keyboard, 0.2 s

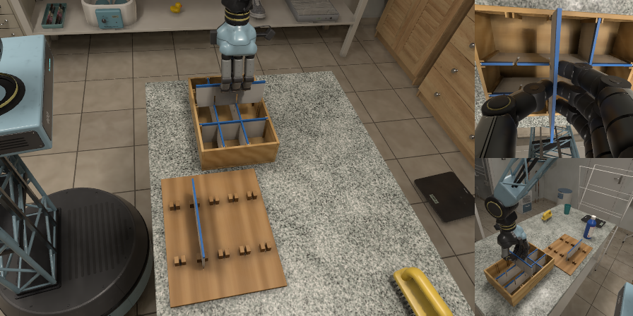R 37 600 737, 2 99 -11, 20 -11 -97, 0, tips 0 -11 175, 30 10 178, 0 10 178, -30 10 177. Camera 1610, 6 79 62, 100 -8 0

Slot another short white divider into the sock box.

> a1 f5
